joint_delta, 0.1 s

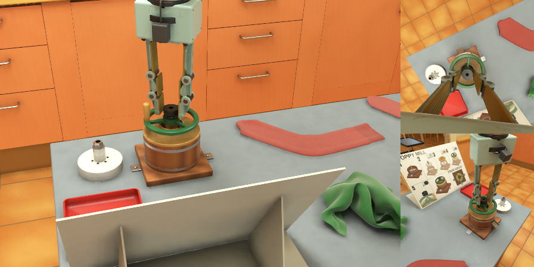R joints -27 49 79 0 52 59, 852 419 162, 1 0 -100, -53 -85 0, 42. Torso joints 156. Camera -110 643 706, 81 -25 -53, -29 -96 1

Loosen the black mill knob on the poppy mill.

R499500500499500701500
